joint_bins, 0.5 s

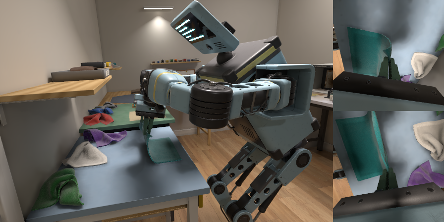R joints 117 35 -75 111 -100 87 -17, 519 -93 887, 22 21 -95, 98 0 22, 4. L joints 125 30 -83 108 83 -88 -13, 518 75 887, 21 -11 -97, 98 0 21, 5. Torso joints 309. Base. Camera 570 818 1162, -18 -95 -25, -98 19 -5

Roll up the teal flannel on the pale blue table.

119 124 122 110 109 112 112 0 118 124 121 110 107 142 114 15 128 128 128 128
